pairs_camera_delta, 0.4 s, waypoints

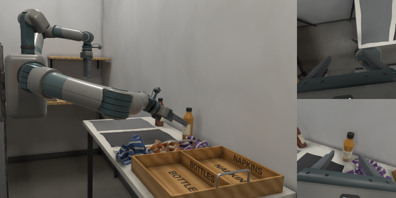R 150 113 1452, 70 41 59, 58 15 -80, 100. L -417 -156 1929, -4 99 15, 40 16 -90, 128. Base. Camera 445, 4 -99 -16

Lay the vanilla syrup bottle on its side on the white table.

R: position x=+10 y=+9 z=-3 rotation rx=+1.8 ry=+0.0 rz=-2.6 | L: rotation rx=+0.1 ry=+0.0 rz=+0.0 | base forward=+0 left=-1 turn_left=+0.0
